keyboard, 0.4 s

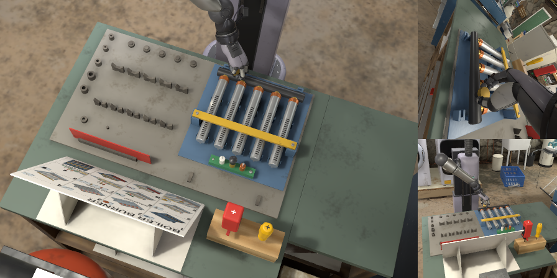R 115 1266 755, -4 100 -1, 52 1 -86, 19, tips 12 23 104, 20 53 105, 6 56 105, -9 36 47. Base. Camera 1344, 2 92 39, 100 -3 0

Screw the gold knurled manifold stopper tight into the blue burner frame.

> d1 s2 e49 x15
